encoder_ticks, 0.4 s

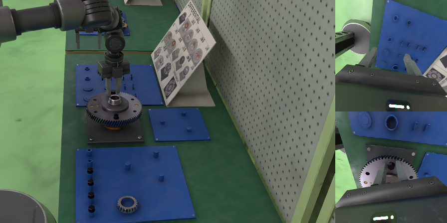R joints 98 -12 -123 77 -58 15 72, 514 40 102, 0 0 -100, 94 33 0, 27. L joints 103 46 -113 124 -74 0 79, 431 300 160, 0 0 -100, 100 4 0, 75. Torso joints 783. Base. Camera 396 -1419 987, 19 81 -55, 98 -17 9
3167,1915,650,2926,1391,2222,2863,27,3218,2566,764,3462,1209,2048,2951,75,783,0,0,2048

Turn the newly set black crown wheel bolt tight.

3174,1912,643,2928,1399,2229,2212,27,3220,2567,765,3463,1208,2050,2952,75,781,0,0,2048
